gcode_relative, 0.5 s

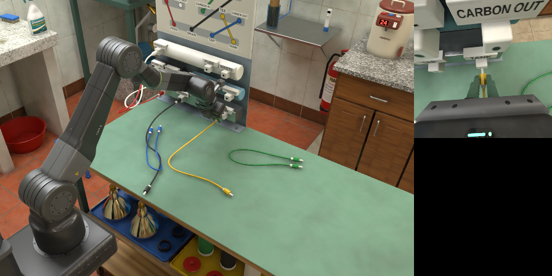R 783 -73 82, 50 1 -86, 2 -100 0, 15. Base. Camera -306 -812 979, 65 47 -60, 60 -80 2

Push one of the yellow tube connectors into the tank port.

G91 G1 X18.1 Y0.5 Z-1.3 A-0.3 B-0.5 C0.1 S0.4
M100 (base) -0.3 0.0 0.0
